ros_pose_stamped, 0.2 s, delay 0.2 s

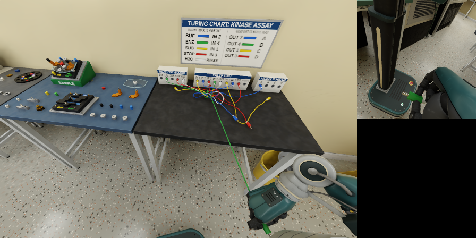R 123 -270 34, -30 -6 -95, 0 100 -7, 0, tips 17 36 106, 19 57 106, 6 45 63, -11 43 55, -22 42 50. Base. Head -12 46. Camera 131 -21 533, 68 -14 -72, -20 -98 0
pose: {position: {x: 0.1228, y: -0.2700, z: 0.0345}, orientation: {x: -0.007, y: -0.987, z: 0.034, w: 0.154}}
gripper: {position: 0.0003}
thumb: {thumb_x: 0.0168, thumb_y: 0.0357, thumb_z: 0.1059}
index: {index_x: 0.0187, index_y: 0.0568, index_z: 0.1059}
middle: {middle_x: 0.0063, middle_y: 0.0451, middle_z: 0.0626}
ring: {ring_x: -0.0107, ring_y: 0.0433, ring_z: 0.0553}
little: {little_x: -0.0222, little_y: 0.0421, little_z: 0.0505}
base: {forward: 0.0000, left: 0.0000, turn_left: 0.000}
head: {pan: -0.202, tilt: 0.804}

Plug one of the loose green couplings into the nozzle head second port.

pose: {position: {x: 0.1135, y: -0.2682, z: 0.0341}, orientation: {x: -0.005, y: -0.987, z: 0.033, w: 0.154}}
gripper: {position: 0.0000}
thumb: {thumb_x: 0.0215, thumb_y: 0.0550, thumb_z: 0.0942}
index: {index_x: 0.0224, index_y: 0.0395, index_z: 0.0944}
middle: {middle_x: 0.0063, middle_y: 0.0451, middle_z: 0.0627}
ring: {ring_x: -0.0101, ring_y: 0.0437, ring_z: 0.0555}
little: {little_x: -0.0216, little_y: 0.0414, little_z: 0.0506}
base: {forward: -0.0001, left: 0.0000, turn_left: 0.000}
